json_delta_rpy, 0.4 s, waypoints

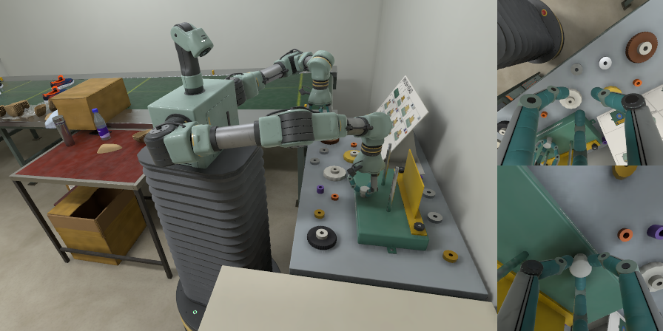R 579 79 78, 0 0 -100, -50 87 0, 26, tips 0 -20 145, 19 10 144, -18 11 144. L 367 328 189, -1 0 -100, -9 100 0, 39, tips 0 28 146, 24 -14 147, -24 -14 147. Base. Camera 590 -799 736, -38 75 -54, 92 39 -10

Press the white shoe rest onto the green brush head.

{"right": {"position": {"x": -0.5, "y": 0.6, "z": 3.6}, "rotation": {"roll": 0.1, "pitch": 0.1, "yaw": 0.1}, "grip": 0.08, "thumb": {"thumb_x": 0.0, "thumb_y": 14.9, "thumb_z": -6.9}, "index": {"index_x": -19.1, "index_y": -10.0, "index_z": -9.8}, "middle": {"middle_x": 17.9, "middle_y": -11.1, "middle_z": -9.9}}, "left": {"position": {"x": 0.1, "y": 0.1, "z": 0.2}, "thumb": {"thumb_x": 0.0, "thumb_y": 0.1, "thumb_z": 0.0}, "index": {"index_x": -0.2, "index_y": 0.2, "index_z": -0.7}, "middle": {"middle_x": -0.2, "middle_y": -0.2, "middle_z": 0.1}}, "base": {"forward": -0.1, "left": 0.0, "turn_left": 0.0}}
